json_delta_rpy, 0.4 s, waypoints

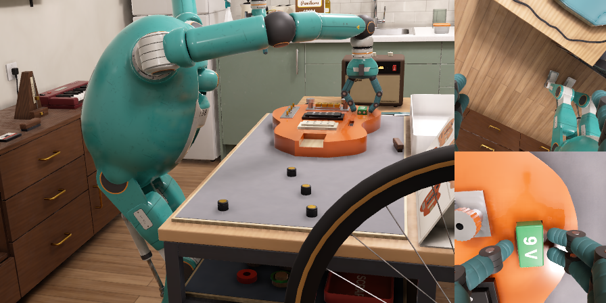R 631 -30 930, 2 -2 -100, 99 -16 3, 35, tips 0 -26 145, 12 26 147, -12 25 147. L 289 452 1055, 0 0 -100, 34 -94 0, 126, tips 0 75 145, 12 -74 147, -12 -74 147. Base. Camera 468 -1771 1324, -14 95 -29, 99 13 -4

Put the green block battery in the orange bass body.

{"right": {"position": {"x": 0.0, "y": -1.0, "z": 11.9}, "rotation": {"roll": 0.2, "pitch": -1.0, "yaw": 0.0}, "thumb": {"thumb_x": 0.0, "thumb_y": 0.8, "thumb_z": 0.0}, "index": {"index_x": 0.0, "index_y": -0.9, "index_z": 0.0}, "middle": {"middle_x": 0.0, "middle_y": -1.4, "middle_z": 0.0}}, "left": {"position": {"x": 0.0, "y": -0.1, "z": 0.2}, "rotation": {"roll": 0.0, "pitch": 0.0, "yaw": -0.1}}, "base": {"forward": 0.0, "left": -0.2, "turn_left": 0.0}}
